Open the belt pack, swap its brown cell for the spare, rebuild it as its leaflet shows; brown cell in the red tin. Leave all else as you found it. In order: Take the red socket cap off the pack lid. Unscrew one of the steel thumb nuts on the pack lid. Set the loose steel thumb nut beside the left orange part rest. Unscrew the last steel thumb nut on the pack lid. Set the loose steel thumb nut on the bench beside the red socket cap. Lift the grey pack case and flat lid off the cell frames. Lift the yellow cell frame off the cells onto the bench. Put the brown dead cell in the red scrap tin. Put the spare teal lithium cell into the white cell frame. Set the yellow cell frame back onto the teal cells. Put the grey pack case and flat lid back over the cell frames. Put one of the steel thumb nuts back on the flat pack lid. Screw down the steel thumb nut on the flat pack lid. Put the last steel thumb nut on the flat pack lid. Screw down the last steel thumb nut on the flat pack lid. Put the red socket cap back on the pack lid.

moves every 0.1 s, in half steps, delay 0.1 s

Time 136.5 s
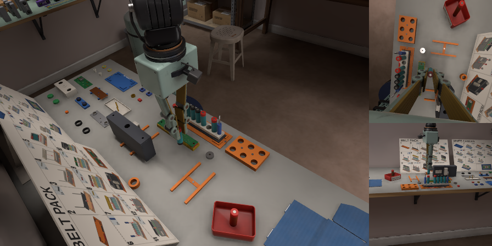C545 R485623363500600500430500428017e471455446

R563458555
R565464557
R563474555
R549490545
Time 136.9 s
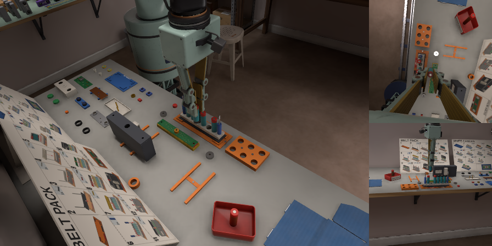C545 R501612377499600499430499428017e480444460

R534504530
R516514514
R504514504
R500508498
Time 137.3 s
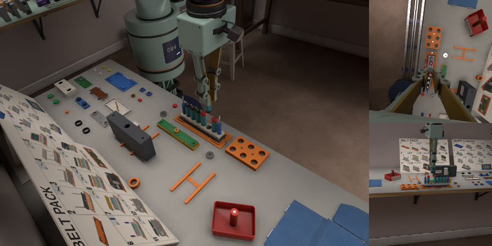C545 R507613382499600500430499428017e482444461

R500502498500500498500
hold
hold
hold
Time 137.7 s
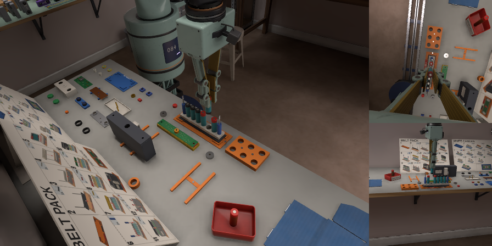C545 R507614382500600500430500428017e482444460

R500532500
R500564500
R500578500
R498564502
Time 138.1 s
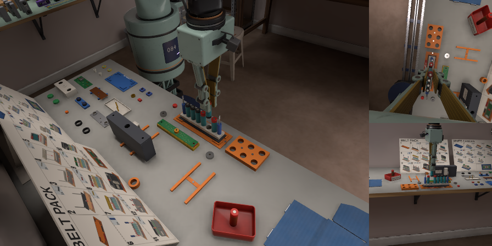C545 R507623382500600501431501428017e484450454

R500536502
R500512500
hold
hold
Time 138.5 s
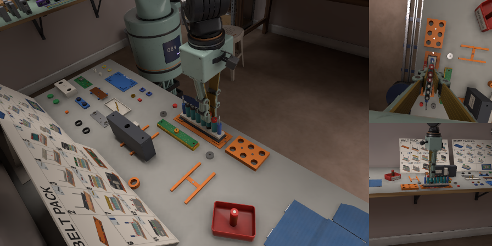C545 R507630382500600500431500428017e485452452

hold
R500504500
R500508500
R500510500
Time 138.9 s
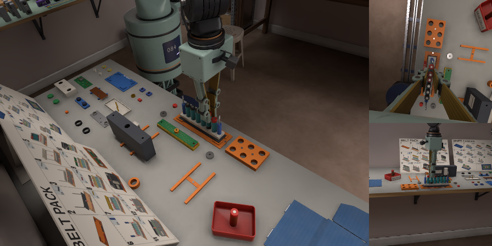C545 R507630382500600500430500428017e485453451

R500510500
R500510500
R500510500500500500514
R500506500
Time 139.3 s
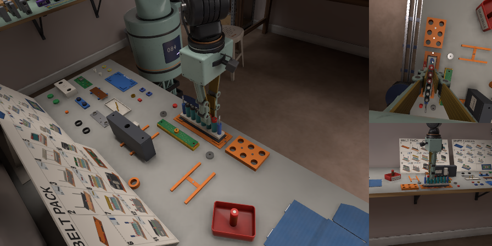C545 R507633382500600500430500428017e485454450

hold
R500500500
hold
hold
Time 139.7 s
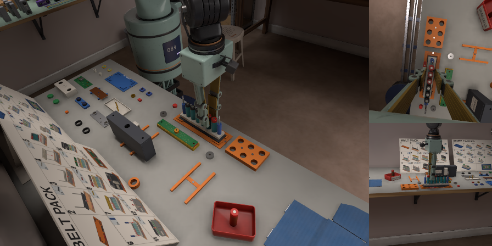C545 R507633382500600500430500428031e485454450

hold
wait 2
R500470500
R500438500
R500420502
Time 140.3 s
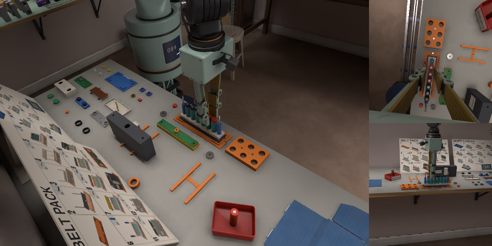C545 R507627382500600500430500428031e484451454

R498426498500500500517
R484442498
R464458498
R435476495
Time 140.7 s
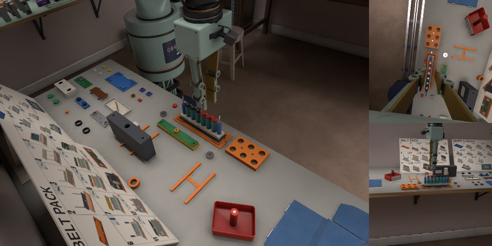C545 R503613382500600499431500428043e479443461

R415490498
R409510496
R417530495
R439554497
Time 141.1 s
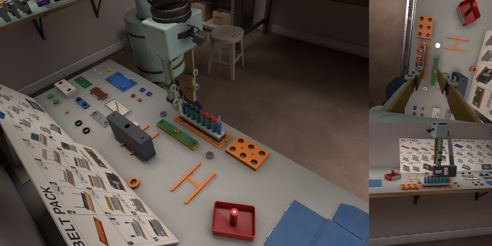C545 R486614381501600500430501428048e471442461

R464570498
R486572500
R496562500
R500550502
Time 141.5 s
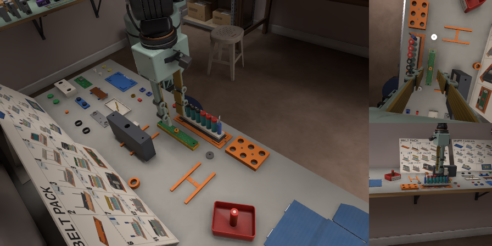C545 R479629381501600500430501428048e468450450

R500540502
R502522500
hold
R500498500500502500500
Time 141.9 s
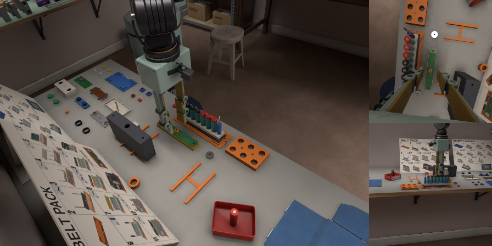C545 R479635381500600500431500428048e469453447

hold
R500500500500500500500
hold
hold
R500524500
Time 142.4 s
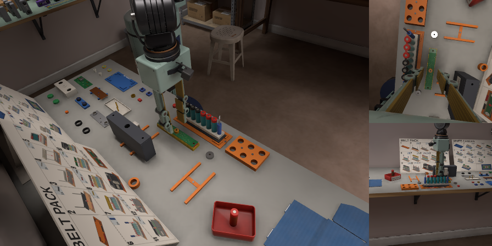C545 R479635381500600500430500428048e468453447

R500548502500498500500
R500558500
R500546500
R500526500
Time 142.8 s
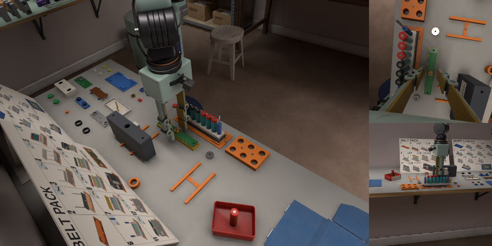C545 R479645381500600501431501428048e470460441

hold
hold
R500502500500500500478
hold
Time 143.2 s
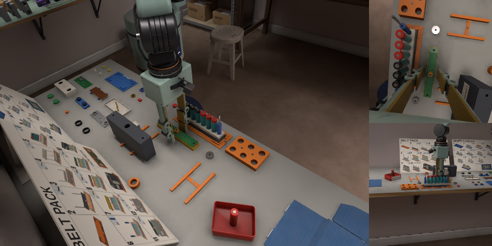C545 R479647381500600500431500428048e470460440

hold
hold
hold
hold
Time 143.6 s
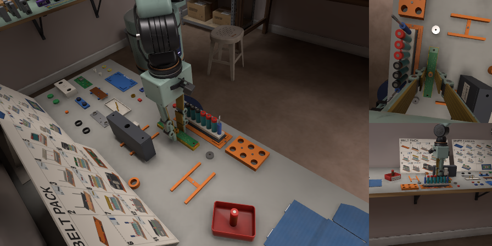C545 R479647381500600500431500428031e470460440

hold
R500498500500500500493
R500498500500500500504
R500500500
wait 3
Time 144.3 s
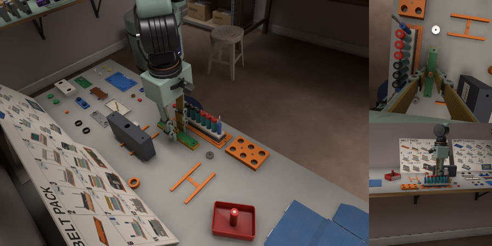C545 R479647381500600500431501428031e470460440

R500470500
R502440500
R504420502
R508420501
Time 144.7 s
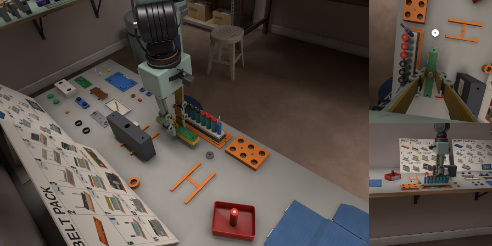C545 R480638381500600500431500428031e469456444

R521422504
R535428504
R549448506
R555466510
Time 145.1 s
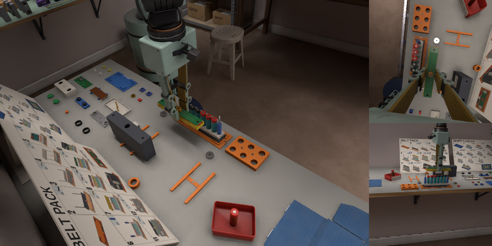C545 R485621382500600500431500428031e470446455

R553488508
R543498505
R525502503
hold
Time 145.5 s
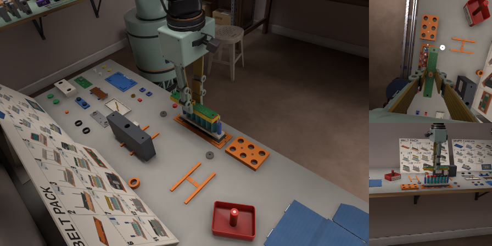C545 R496619383499600500431500428031e476445458

hold
hold
hold
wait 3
R500500500
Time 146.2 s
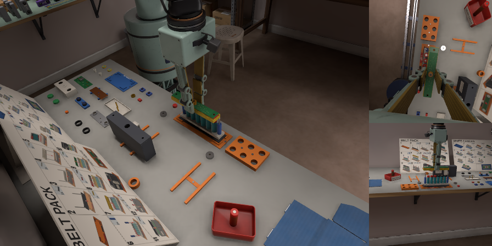C545 R496619384500600500431501428031e476445458

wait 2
R518502518
R532504533
R525504525
R507502509
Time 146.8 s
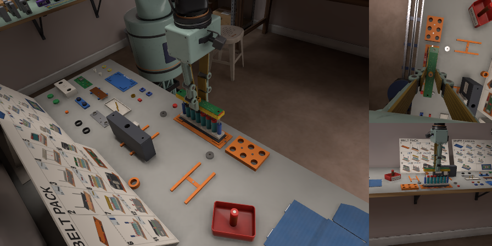C545 R500619388499600499431499428031e480444461

hold
hold
R500500500500502500500
R500502500
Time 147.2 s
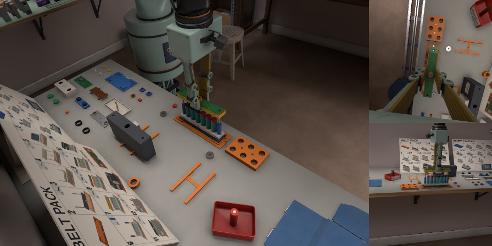C545 R500620388500600500430501428031e479444460

R500506500
R500508500
R500508500
R500508500
